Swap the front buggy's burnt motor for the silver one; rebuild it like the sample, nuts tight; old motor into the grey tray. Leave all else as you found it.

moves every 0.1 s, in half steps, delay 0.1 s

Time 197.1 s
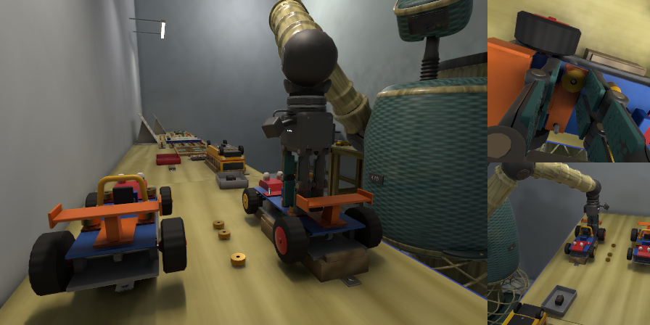C510 R523534360499600500469500595029e531425469

R503500520
R476498510
R462500495501498499500
R469500488501488499500
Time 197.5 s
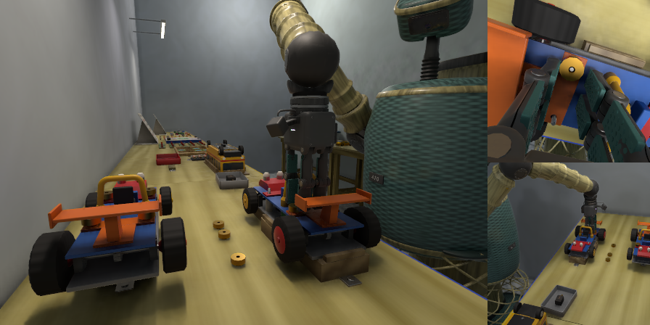C510 R521534361499600500467500594030e530426470

R486502489500478500500e480520497
R500500494501480501500e486514500
R503500497
R501500499500498500500
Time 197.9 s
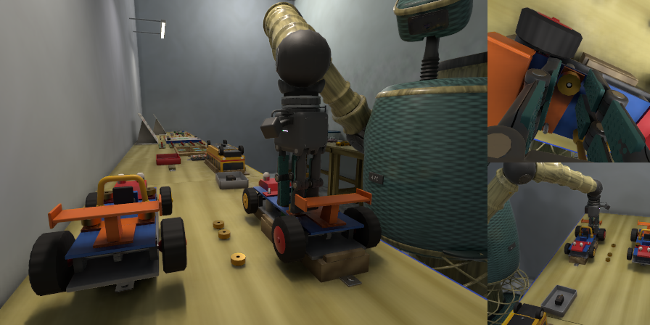C510 R519534360499600500456499590029e527429470

hold
R500500500500500500471
hold
hold
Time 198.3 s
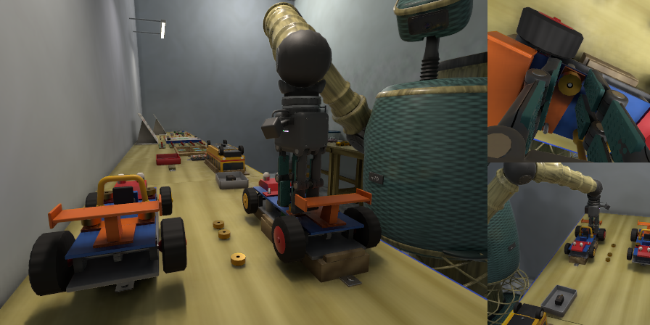C510 R519534360499600500456499590025e527429470

hold
hold
hold
R500500500500510500500
R500500500500520500500
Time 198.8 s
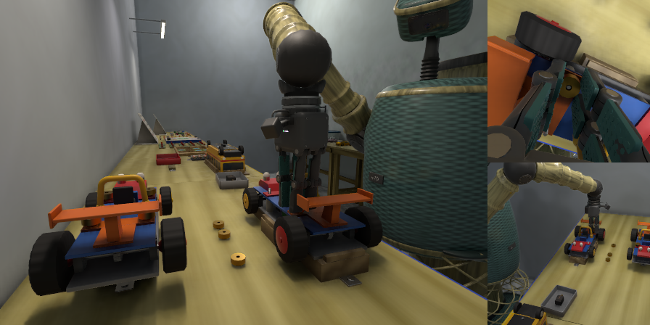C510 R519534359499600500456500590020e527429470

R501500501500526500500
R501500501500526500500
R501500501500520500500
R501500501500514500500
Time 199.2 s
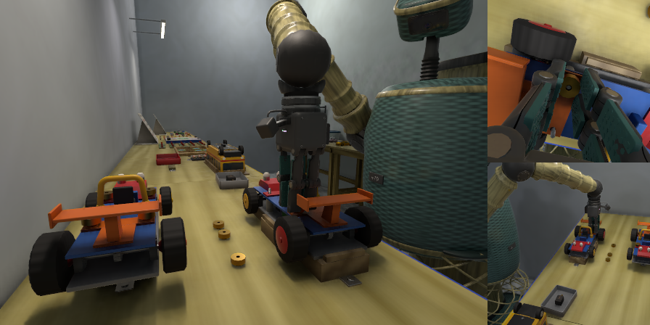C510 R519534359499600500472500596020e530426468

R500500500500512500500
R501500499500510500500
R501500499500510500500
R503500500500510500500e501500499
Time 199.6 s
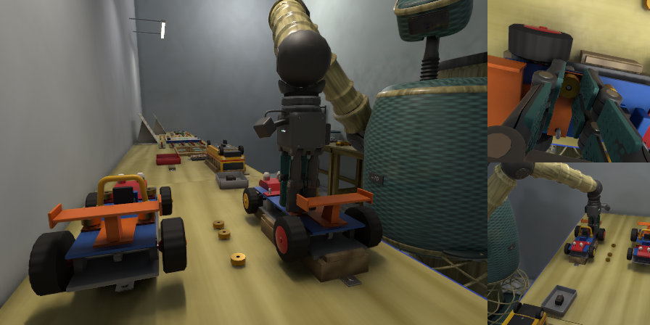C510 R519534360499600500478500598020e532425468

R501500501500510500500
R500500500500510500500
R500500500500512500500
R501500499500512500500
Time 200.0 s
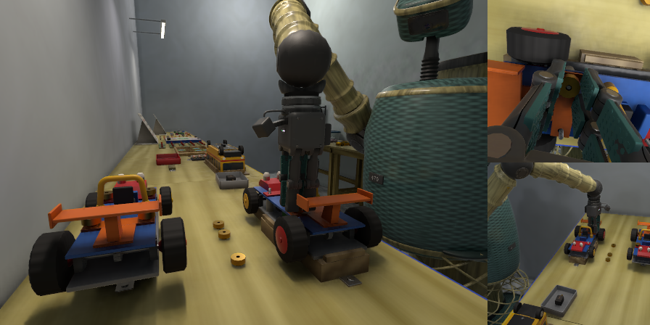C510 R519534360499600500485500599020e532425468

R503500500500510500500
R503500500500510500500
R501500499500510500500
R500500500500512500500
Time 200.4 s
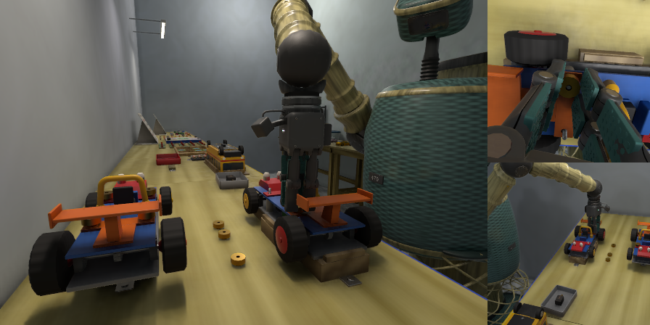C510 R519534360499600500491500600020e534424467

R500500500500512500500
R500500500500498500500
hold
hold
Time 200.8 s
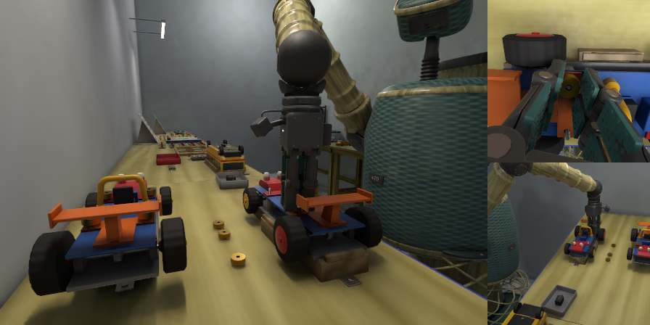C510 R519534360499600500493500600020e534423467

hold
hold
R501500499500498500510
R501500499500498500509
R500500500500500500500
